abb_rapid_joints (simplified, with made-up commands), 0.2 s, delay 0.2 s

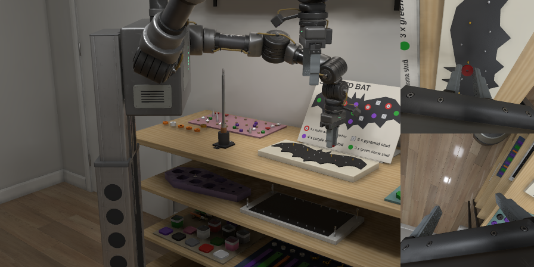R joints -27 142 34 98 -77 44 131, 477 -416 450, 0 0 -100, 0 100 0, 110. L joints 88 5 -118 44 -68 18 -86, 659 175 80, 0 0 -100, -64 -77 0, 23. Torso joints 780. Base. Camera 286 -1647 679, -6 95 -29, 100 6 -2
T_ROB_R: MoveAbsJ [-26.8,142.2,34.0,97.6,-77.3,43.6,130.6], v10, fine, tool0;
T_ROB_R: g_MoveTo 110.0;
T_ROB_L: MoveAbsJ [87.6,4.6,-118.0,43.8,-68.2,18.2,-86.3], v10, fine, tool0;
T_ROB_L: g_MoveTo 23.2;
Set_torso [780.3];
Set_base [0.0,0.0,0.0];

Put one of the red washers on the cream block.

T_ROB_R: MoveAbsJ [-26.8,142.1,34.1,97.7,-77.3,43.6,130.7], v10, fine, tool0;
T_ROB_L: MoveAbsJ [84.6,2.8,-119.7,39.7,-66.0,18.9,-87.3], v100, fine, tool0;
T_ROB_L: g_MoveTo 18.3;
